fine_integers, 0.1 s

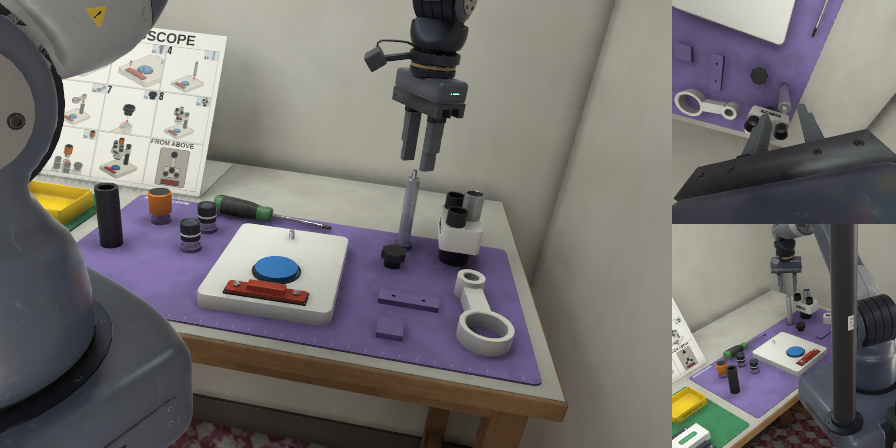R 658 -39 936, 0 0 -100, 51 86 0, 40. Base. Camera -58 -331 1177, 78 46 -43, 54 -84 9
65848,-3891,93578,-8233,-30291,-27,3956,0,0,0

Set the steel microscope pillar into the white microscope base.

65858,-3911,92496,-8233,-30288,-29,3956,-1,-1,0
